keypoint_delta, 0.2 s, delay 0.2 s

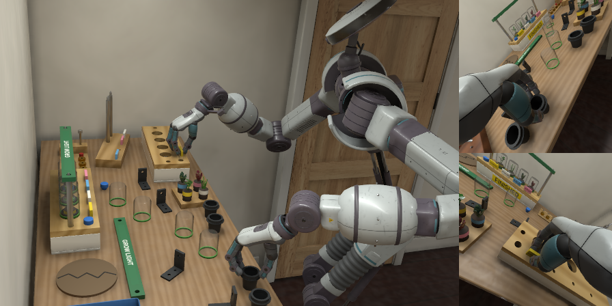R -118 773 1798, -5 100 -2, -94 -5 -34, 7, tips 22 45 153, 33 74 154, 9 72 155. L 135 813 1113, 0 100 0, 97 0 -26, 42, tips 20 -26 153, 34 -89 154, 9 -88 154. Base. Camera 1732, 4 39 92, 100 -9 0

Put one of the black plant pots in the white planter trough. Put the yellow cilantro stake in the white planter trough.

R501471498515501505486500495t500491500i500506500m500508499 L500457500486501503514501496t500490498i500505499m500505499 B500500500
